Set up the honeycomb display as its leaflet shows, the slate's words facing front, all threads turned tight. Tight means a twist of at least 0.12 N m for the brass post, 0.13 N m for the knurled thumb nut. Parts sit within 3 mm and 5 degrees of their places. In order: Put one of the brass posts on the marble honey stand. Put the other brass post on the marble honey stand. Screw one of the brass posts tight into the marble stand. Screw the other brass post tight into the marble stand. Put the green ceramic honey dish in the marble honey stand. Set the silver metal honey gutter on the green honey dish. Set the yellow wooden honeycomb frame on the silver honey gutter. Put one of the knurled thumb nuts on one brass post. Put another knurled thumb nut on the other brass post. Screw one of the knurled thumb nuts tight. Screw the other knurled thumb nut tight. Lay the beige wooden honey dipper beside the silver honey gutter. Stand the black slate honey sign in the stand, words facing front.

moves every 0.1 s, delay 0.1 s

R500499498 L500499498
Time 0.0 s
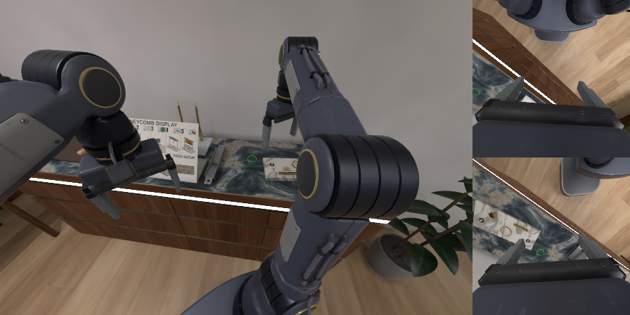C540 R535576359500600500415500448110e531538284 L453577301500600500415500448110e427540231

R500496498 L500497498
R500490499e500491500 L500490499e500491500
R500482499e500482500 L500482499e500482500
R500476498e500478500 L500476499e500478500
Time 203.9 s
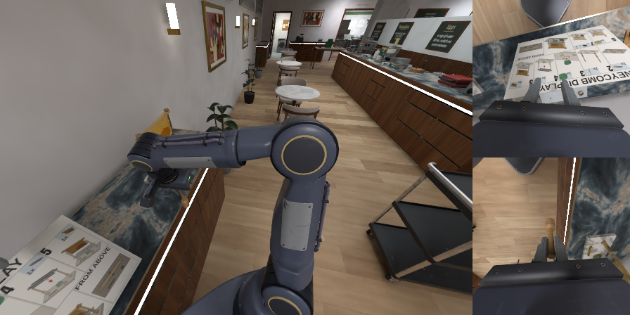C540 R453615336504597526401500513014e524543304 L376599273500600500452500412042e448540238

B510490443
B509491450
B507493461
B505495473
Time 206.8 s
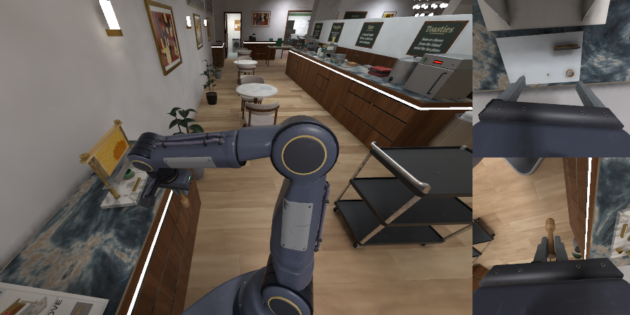C540 R453615336504597526401500513014e527543305 L317632217501600500488500401104e390561242

L520552474500491501500e493507500
L523543481500493501500
L518531489500496500500
L511520495500498500500
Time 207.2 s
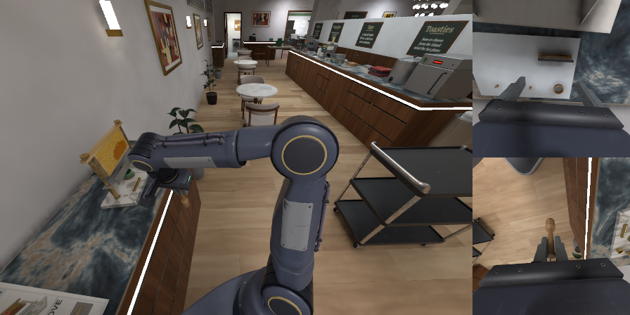C540 R453615336504597526401500513014e526543305 L322654206500600500500500400104e386565241

L505511498
L503506499
hold
L501500500
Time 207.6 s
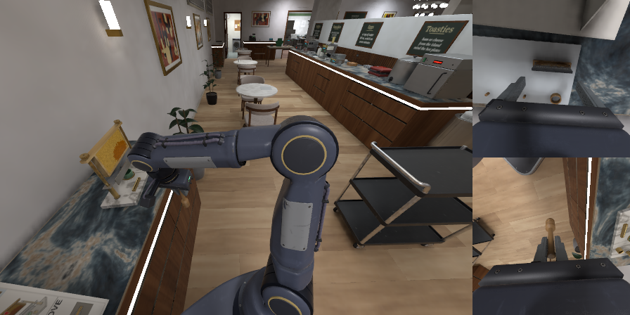C540 R453616337504597526401500513014e526543305 L325660205500600500502500400104e384566241

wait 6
L502499500
hold
hold
L502500500
L505506498500499500500
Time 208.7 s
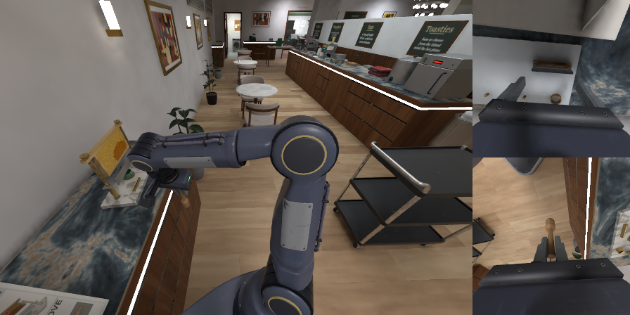C540 R453615336504597526401500513014e526543305 L325660205500600500502500400104e384566241

L509512496
L513513497
L516509499
L512504500
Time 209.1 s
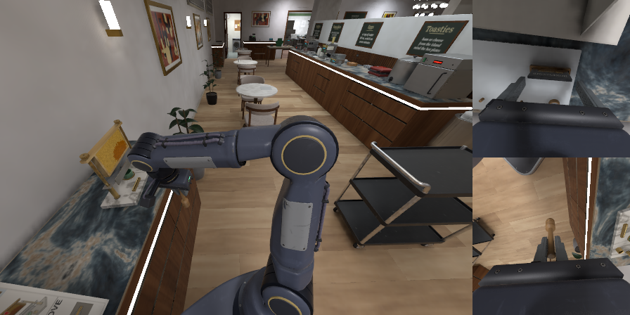C540 R453615336504597526401500513014e526543305 L328665204501600500503500400104e384566241

hold
hold
hold
L504499501
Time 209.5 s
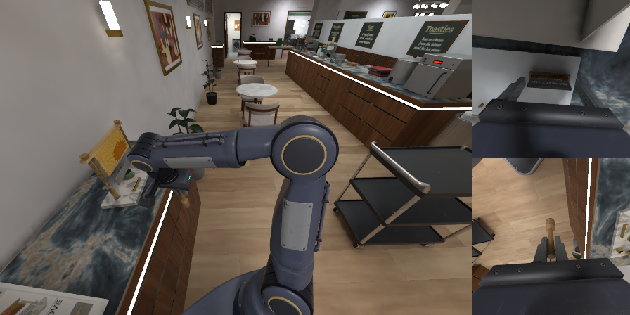C540 R453616336504597526401500513014e526543305 L330666204500600500503500400104e385565241

L507499503
hold
hold
hold
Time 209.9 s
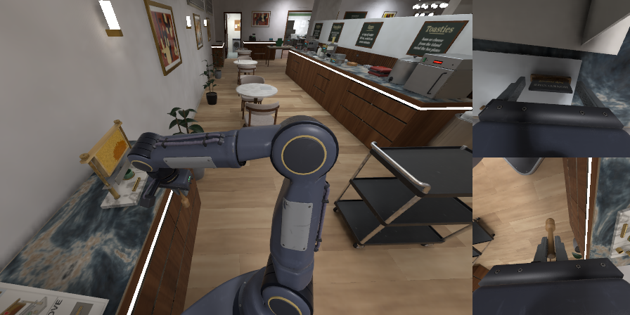C540 R453615336504597526401500513014e526543305 L332666205500600500503500400104e386564242

L501499500500500500468
hold
hold
hold
hold
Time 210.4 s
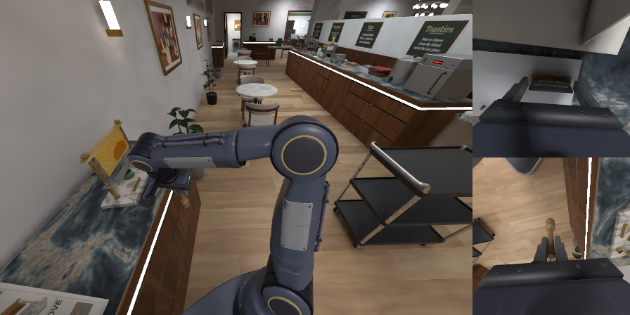C540 R453616336504597526401500513014e526543305 L332666205501600500503500400086e386564242

hold
L501497499
L500488500
L497477501500501501490e507494502
L485468507500502501500
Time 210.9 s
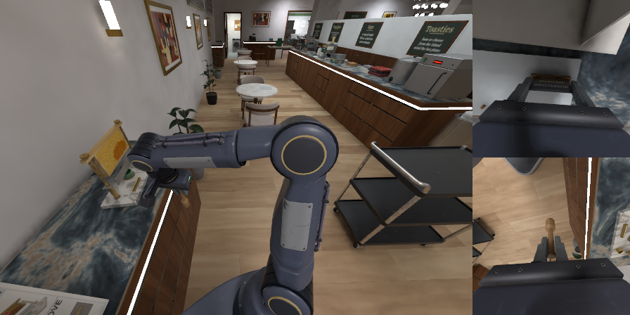C540 R453616336504597526401500513014e526543305 L332665205501600500503500400079e387564241

L474462513500504500500
L470454518500505500500
L475448522500506500500
L487443527500506500500
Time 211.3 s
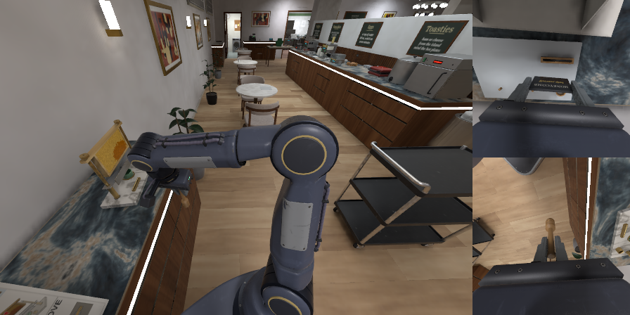C540 R453615337504597526401500513014e526543305 L322648210500600500497500400079e388562242

L498440529500506500500e516487504
L510442531500506500500e522483504
L519446532501506500500e528480502
L527449533501507500500
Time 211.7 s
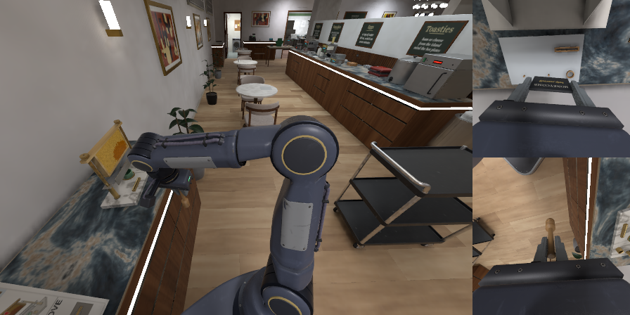C540 R453616336504597526401500513014e526543305 L320624222500600499489499401079e395557243

L533452534500507500500
L539458535500507499500
L544462536500507499500
L546469535500507499500e539481472
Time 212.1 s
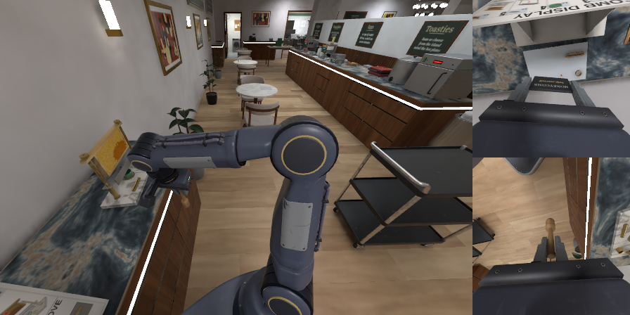C540 R453615336504597526401500513014e526543305 L332604237499600500479500402079e411547241

L548474536500508499500e532484452
L549481536500509499500e516492437
L549488535500509499500e497503435
L551494539501510500500
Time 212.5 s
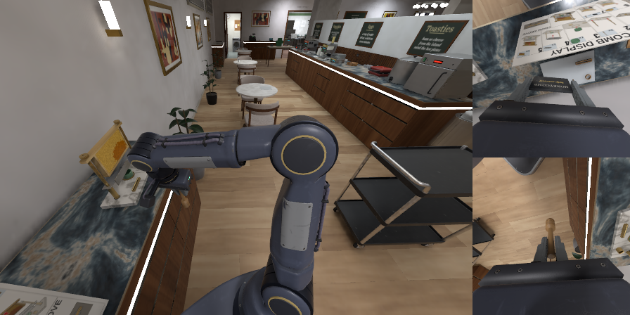C540 R453615336504597526401500513014e526543305 L351593252500600500468500405079e423540222

L552499540501511500500
L552507540500512500500
L551515540500513500500
L549523540500514499500
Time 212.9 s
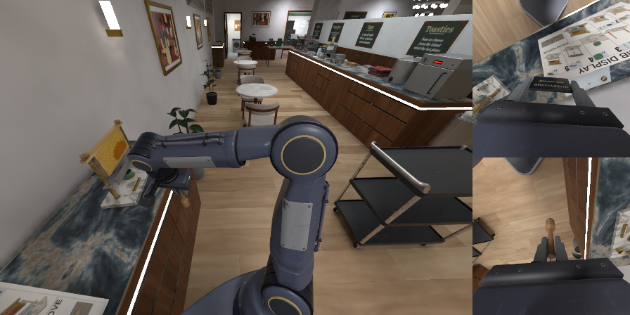C540 R453615337504597526401500513014e526543305 L370592267500600500455500411079e419544206

L546529539501514499500
L542536538501514500500
L537542536501514500500
L532547534500514499500
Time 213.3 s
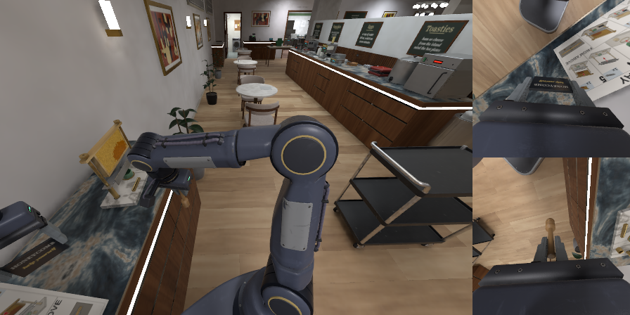C540 R453615336504597526401500513014e526543305 L391605285499600500436499423079e425540215

L528550533501514499500
L524552530501514500500
L520552527501514500500e516504547
L514543521501511500500
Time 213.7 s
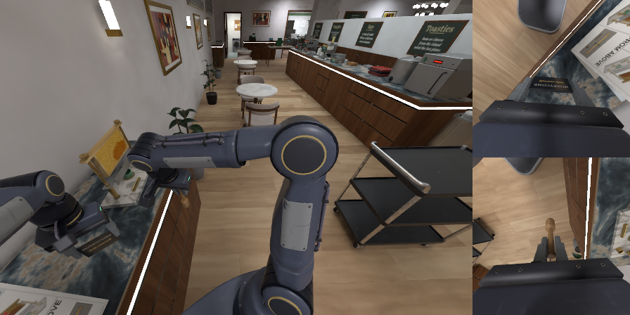C540 R453615336504597526401500513014e526543304 L404626299500600499422499438079e433539233

L510532515501507500500
L506519508501504500500
L502508503
hold
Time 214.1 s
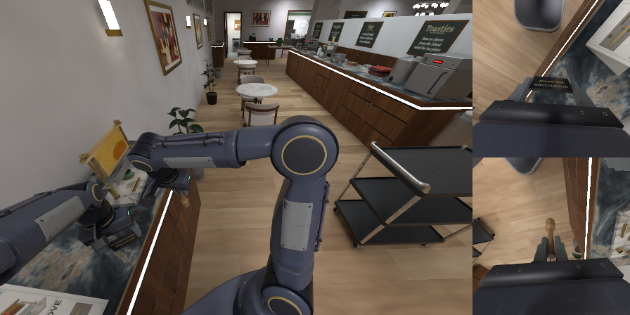C540 R453615336504597526401500513014e526543304 L408640306500600500415500447079e437541245

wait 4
L500499499
hold
hold
hold
B501498502
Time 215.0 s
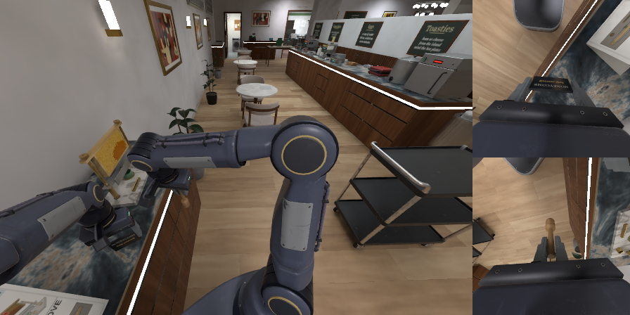C540 R453615336504597526401500513014e526543304 L408641307500600500415500447079e437541246

B505494506
B510488512
B515482518
L501500501 B519477523
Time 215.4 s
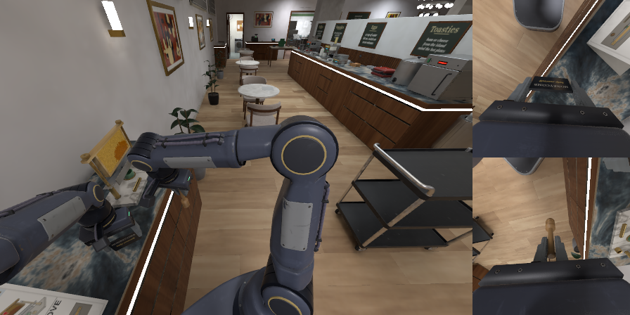C540 R453615337504597526401500513014e526543305 L408641307500600500415500447079e437541247

B523472529
B528467534
B531464538
B536459543
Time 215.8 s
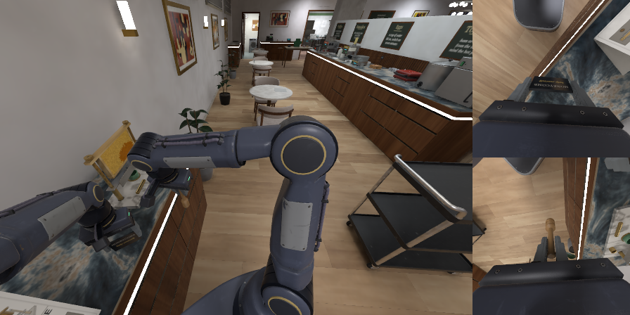C540 R453615337504597526401500513014e526543305 L408641307500600500415500447079e437541247

B539455547
B541453549
B543450552
B546447555
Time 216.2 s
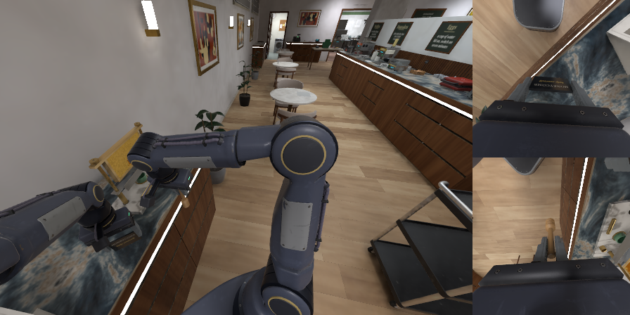C540 R453615337504597526401500513014e526543304 L408641307500600500415500447079e436541246

B548445558
B548446558
B548446558
B548446557
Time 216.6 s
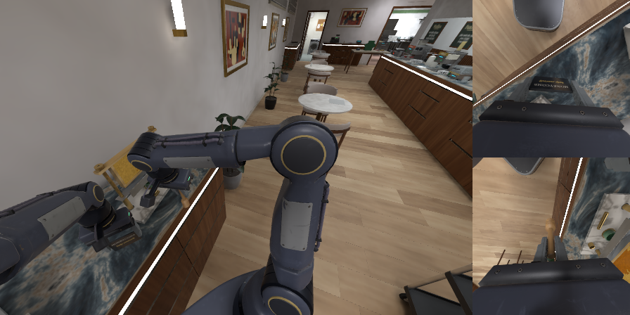C540 R453615336504597526401500513014e525543304 L408641307500600500415500447079e436541246

B548446556
B548446556
B544450553
B543451552
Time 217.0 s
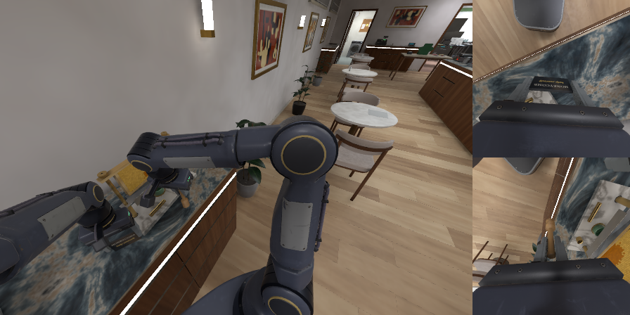C540 R453616336504597526401500513014e525543304 L408641307500600500415500447079e436541246

B540455548
B538456546
B533461540
B530465537
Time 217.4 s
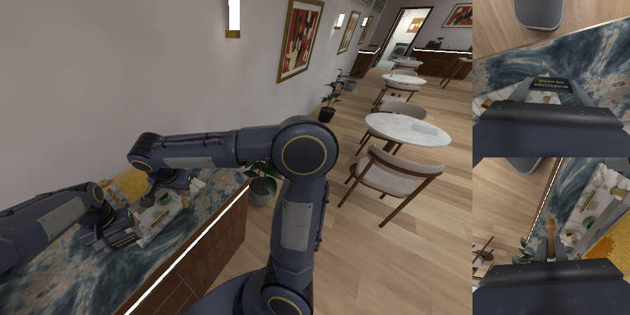C540 R453616336504597525401500513014e526543304 L408641306500600500415500447079e436541245

B526469533
B521475526
B517479521
B512485515
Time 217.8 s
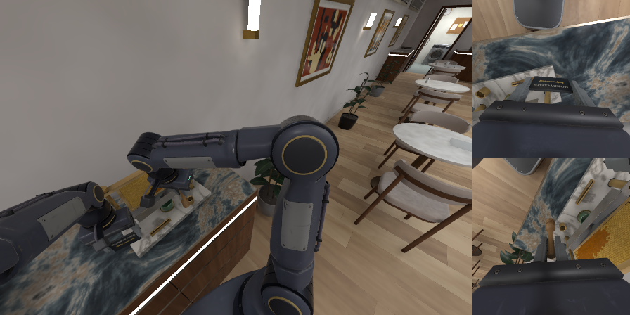C540 R453615336504597526401500513014e526543306 L408641306500600500415500447079e437541246

B508490510
hold
hold
hold
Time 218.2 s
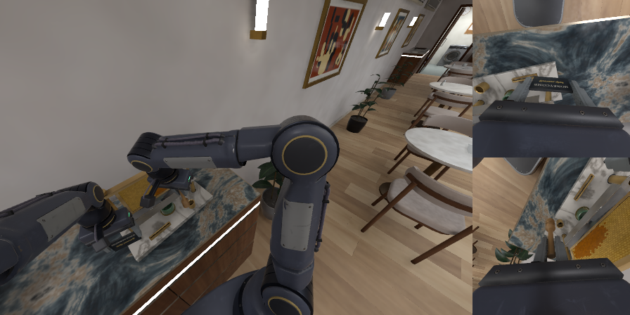C540 R453615336504597525401500513014e526543304 L408641306500600500415500447079e436541245

hold
hold
hold
hold
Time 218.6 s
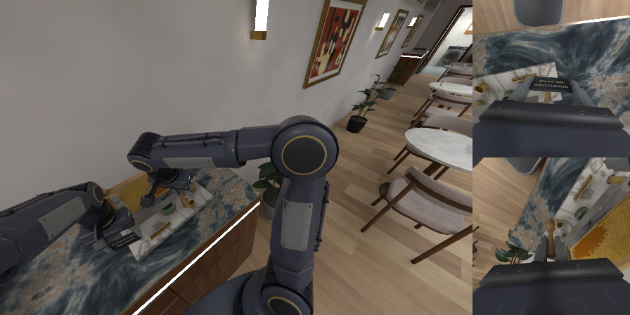C540 R453615336504597526401500513014e526543304 L408641307500600500415500447079e437541246

hold
R504506509500490500500 L508501507500495500500
R505514521500479500500 L516504517500490500500
R500522533500468500500 L524510529500485500500
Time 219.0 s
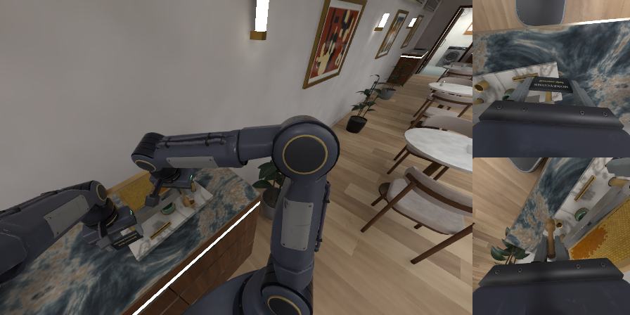C540 R454617339501597526400501503014e527543305 L410641309500600500418500443079e438541248

R492527538500460500500 L527515536500482500500
R484532537500456501500 L523518536501485500500
R481534531500457501500 L516519532501491500500
R484532521501466501500 L509517520501496500500
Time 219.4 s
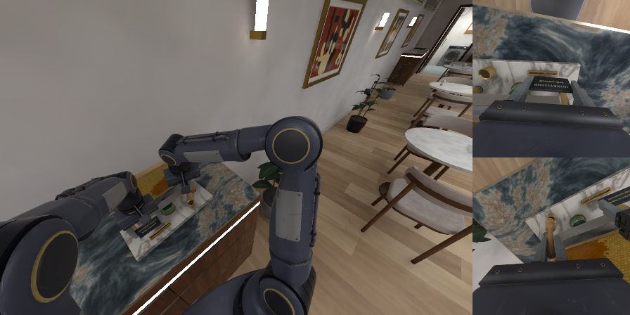C540 R449630354487597521415500448014e526546312 L419648323500600500432499427079e445547261

R489527512501477501500 L504513510
R495518503500488500500 L502507502
R498511499500495500500 L501505499
R500505499 L500503498500499500500
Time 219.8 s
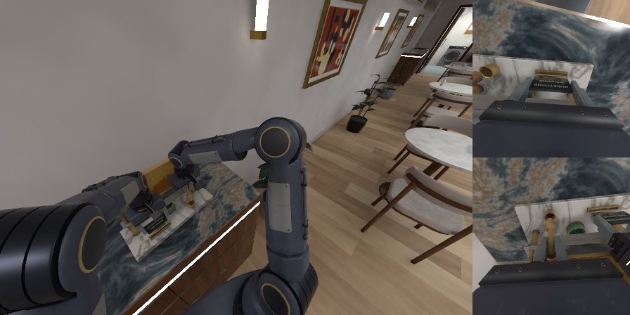C540 R446640359481597517434500425014e523551321 L421653328500600500434500425079e447551267

R501502499
R500500499 L500500499500500500500
R500500499 L500500499
hold
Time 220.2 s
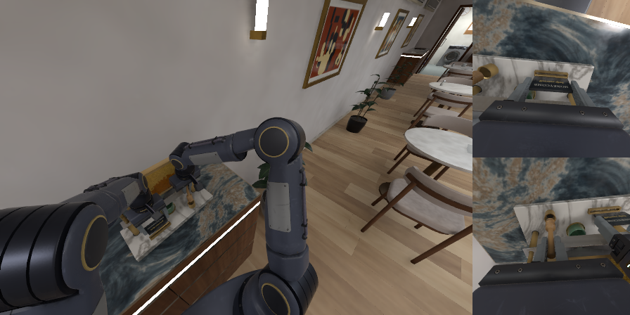C540 R445641359480597517434500425014e523552322 L421654328500600500434500425079e447551268

hold
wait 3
R500504499 L500505499
R499509499 L500510499
R499510499 L500511499
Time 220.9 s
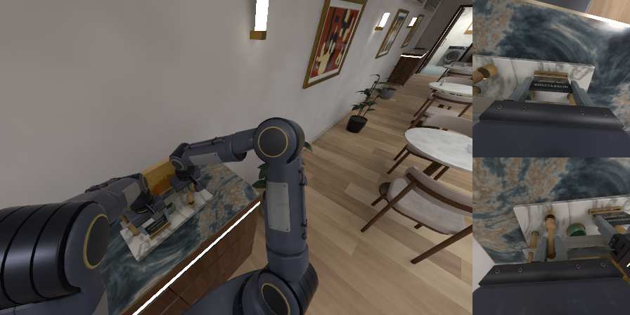C540 R445643359480597517434500425014e523552322 L421656328500600500434500425079e447551269

R500507499 L500507499
R501505498 L500506499
R501504498 L500505499
R500502499
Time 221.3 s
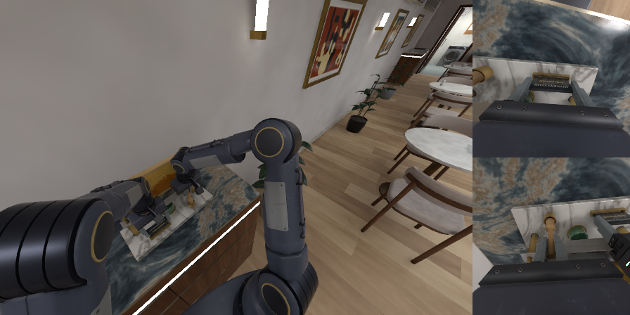C540 R445646359480597517434500425014e521553323 L421659328500600500434500425079e447553271

hold
R500500499
hold
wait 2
R500505499 L500502499
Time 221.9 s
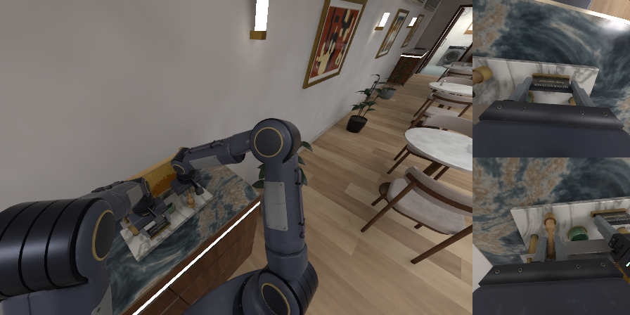C540 R445647359480597517434500425014e521553323 L421660328500600500434500425079e446553271

R500511499 L500504499
R500514499 L500505499
R501512499 L500503499
R501507498 L500502499
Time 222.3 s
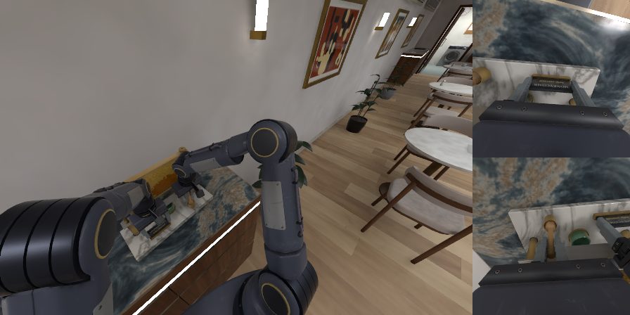C540 R445652359480597517434500425014e520554325 L421662328500600500434500425079e446553272

R500502498
hold
hold
R500501498500500500518 L500500499500500500516
hold
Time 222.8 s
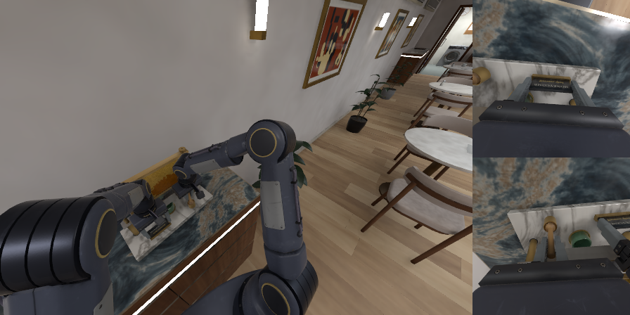C540 R445652360480597517434500425014e519555325 L421662328500600500434500425079e446554272

hold
hold
hold
hold
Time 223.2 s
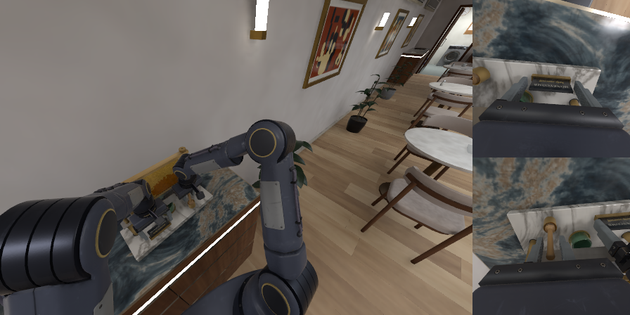C540 R445653359481597517434500425032e519555325 L421662328500600500434500425095e446554272

R502491498 L501492499
R504478496 L501479499e505494492
R511465491 L503467493
R519457487 L507460482
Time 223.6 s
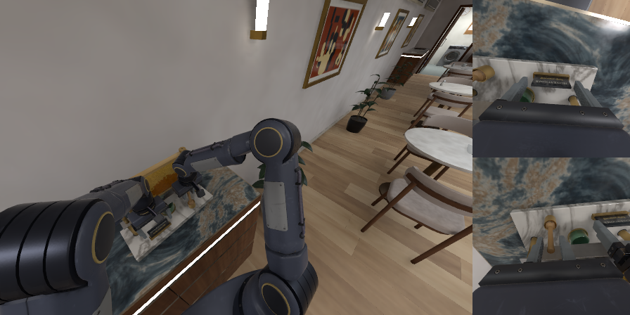C540 R447647358480597517434500425032e521553323 L421657327500600500434500425095e447552270

R530458483 L512462469
R542466478 L516471458
R545475479 L516480457
R537484483 L513487464
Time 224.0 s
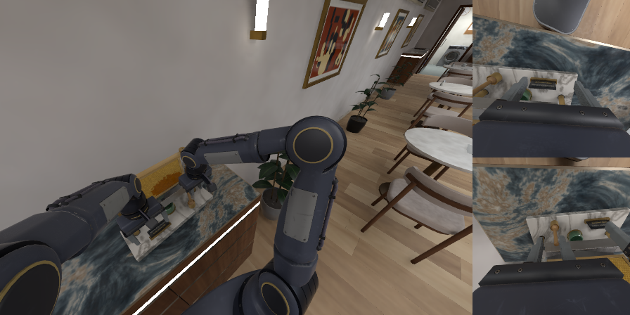C540 R461631351480596518434500425032e536546312 L427643314500600500434500425095e449543253

R522492490 L507493478
R509498495 L502498490
hold
hold
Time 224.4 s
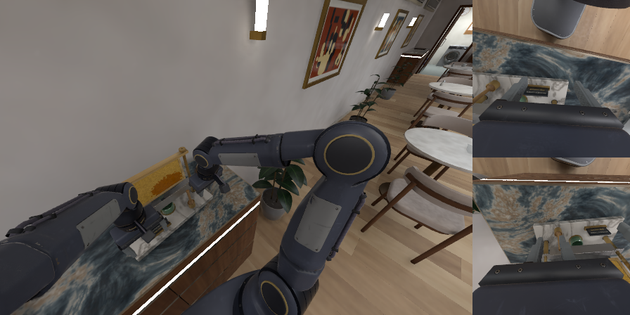C540 R469628348480596517434500425032e545544303 L429640307500600500434500425095e447540243

hold
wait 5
R501499499
hold
hold
